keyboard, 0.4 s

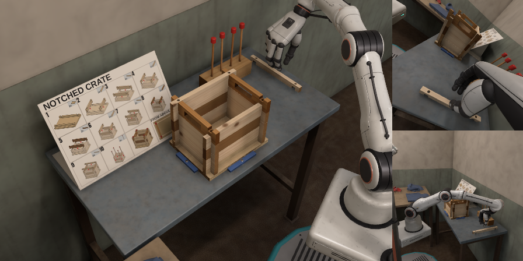R 334 1042 1374, -2 100 0, -81 -1 -59, 26, tips 21 43 176, 34 90 178, 9 90 178, -14 57 94, -30 56 85. Base. Camera 1925, 0 72 69, 100 0 0

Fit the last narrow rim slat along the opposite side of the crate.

> d5 f26 w5 q3
